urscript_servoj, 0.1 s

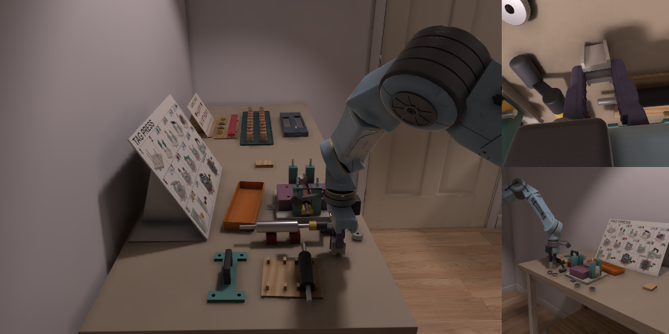R joints -33 58 -43 96 36 56 77, 603 57 42, -1 0 -100, -82 57 1, 24. Torso joints 581. Base. Camera 127 605 529, 76 -51 -41, -57 -82 -3
servoj([-0.5717, 1.0071, -0.7465, 1.6787, 0.6262, 0.9829, 1.3400])
rq_move(171)
set_torso([0.581])
set_base([0.000, 0.000, 0.0000])

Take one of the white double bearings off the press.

servoj([-0.5681, 1.0213, -0.7365, 1.6798, 0.6468, 0.9647, 1.3409])
rq_move(254)
set_base([0.000, 0.000, -0.0001])
